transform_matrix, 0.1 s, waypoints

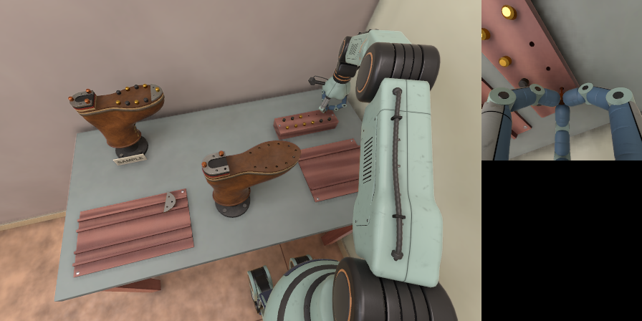R 574 -292 58, 0 1 -100, 50 -87 -1, 6, tips 0 -11 132, 10 5 132, -9 6 132. Base. Head -14 60. Camera 38 194 747, 49 -12 -86, -24 -97 0
matrix: 0.867 0.498 0.001 0.574 0.498 -0.867 0.007 -0.292 0.005 -0.005 -1.000 0.058; gripper: 0.006; thumb: 0.000 -0.011 0.132; index: 0.010 0.005 0.132; middle: -0.009 0.006 0.132
base: 0.000 0.000 0.000
head: -0.246 1.044

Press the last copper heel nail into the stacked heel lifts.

matrix: 0.864 0.504 -0.001 0.567 0.504 -0.863 0.008 -0.280 0.004 -0.008 -1.000 0.088; gripper: 0.009; thumb: 0.000 0.006 0.117; index: -0.015 -0.008 0.108; middle: 0.012 -0.007 0.109
head: -0.251 1.040
